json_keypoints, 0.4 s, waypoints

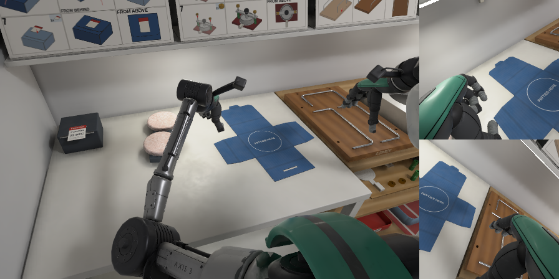R 505 -156 1002, 0 0 -100, 100 0 0, 96, tips 15 -12 123, 21 106 124, 4 106 125, -13 107 122, -28 104 102. L 619 201 944, 5 -33 -94, -99 10 -8, 22, tips 17 -21 107, 16 -73 108, 6 -44 74, -10 -40 66, -21 -39 60. Base. Camera -9 348 1406, 76 -14 -63, -18 -98 0
{"right": {"points": [505.2, -155.4, 1122.5, 447.2, -155.5, 1002.5, 563.2, -155.5, 1002.5], "thumb": [14.9, -12.0, 123.1], "index": [21.1, 105.6, 124.2], "middle": [3.9, 106.3, 125.3], "ring": [-12.6, 106.7, 121.6], "little": [-28.2, 104.3, 102.2]}, "left": {"points": [613.6, 240.0, 1056.9, 598.1, 202.9, 941.9, 640.1, 198.7, 945.3], "thumb": [16.7, -21.3, 107.0], "index": [16.5, -73.4, 107.6], "middle": [6.0, -43.8, 74.4], "ring": [-9.7, -39.7, 66.1], "little": [-21.1, -39.3, 59.5]}, "base": [0.0, 0.0, 0.000]}

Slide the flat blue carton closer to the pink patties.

{"right": {"points": [505.2, -155.4, 1122.3, 447.2, -155.3, 1002.3, 563.2, -155.4, 1002.3]}, "left": {"points": [627.0, 240.7, 1047.4, 616.1, 200.4, 933.4, 652.8, 196.7, 937.2], "thumb": [16.6, -22.9, 104.9], "index": [17.3, -66.1, 106.7], "middle": [5.9, -43.4, 75.2], "ring": [-9.8, -39.8, 66.0], "little": [-20.6, -39.1, 59.9]}}
